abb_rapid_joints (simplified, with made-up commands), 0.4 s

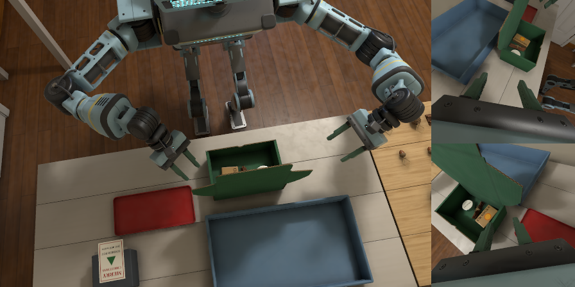R joints 119 52 -72 113 -102 63 20, 592 -161 161, 50 45 -74, 66 -75 -1, 42. L joints 104 52 -43 83 -73 87 -46, 607 287 179, 18 -68 -71, -96 -26 0, 66. Torso joints 269. Base. Camera 888 -96 1104, -36 2 -93, 17 99 -4
T_ROB_R: MoveAbsJ [119.4,52.4,-71.9,112.8,-101.8,63.2,20.2], v10, fine, tool0;
T_ROB_R: g_MoveTo 41.5;
T_ROB_L: MoveAbsJ [104.0,52.4,-43.1,83.3,-73.3,87.0,-45.8], v10, fine, tool0;
T_ROB_L: g_MoveTo 65.5;
Set_torso [269.1];
Set_base [0.0,0.0,0.0];

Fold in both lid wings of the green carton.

T_ROB_R: MoveAbsJ [117.4,53.6,-67.4,99.0,-81.2,65.0,-15.4], v150, fine, tool0;
T_ROB_L: MoveAbsJ [107.5,44.6,-45.5,77.0,-74.8,89.7,-49.7], v150, fine, tool0;
T_ROB_L: g_MoveTo 54.4;
Set_base [0.1,0.0,0.0];
